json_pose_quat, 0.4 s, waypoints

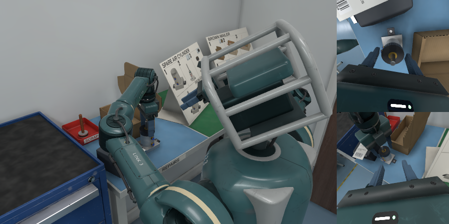R 416 -213 1027, 63 47 -61, 60 -80 -1, 49. L 500 -96 934, 0 0 -100, 92 -39 0, 71. Base. Camera -176 521 1493, 60 -65 -47, -73 -68 1
{"right": {"position": [0.416, -0.213, 1.027], "rotation": [0.142, -0.854, -0.281, -0.415], "gripper": 0.049}, "left": {"position": [0.500, -0.096, 0.934], "rotation": [0.001, -0.834, -0.551, -0.001], "gripper": 0.071}, "base": [0.000, 0.000, 0.000]}

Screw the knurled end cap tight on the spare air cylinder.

{"left": {"rotation": [0.001, -0.523, -0.852, 0.000]}}
